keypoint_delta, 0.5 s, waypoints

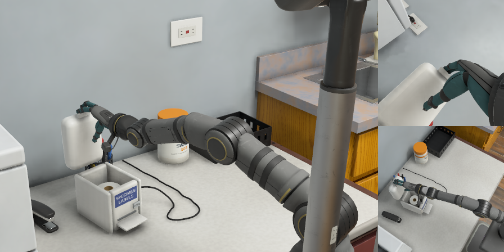R -285 653 1469, -57 63 52, -47 -77 43, 81, tips 12 -8 104, 17 86 105, 3 86 105. Camera 920, 0 41 91, 100 -1 0

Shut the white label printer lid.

R567490433535518469517554483t500500500i500498501m500500500
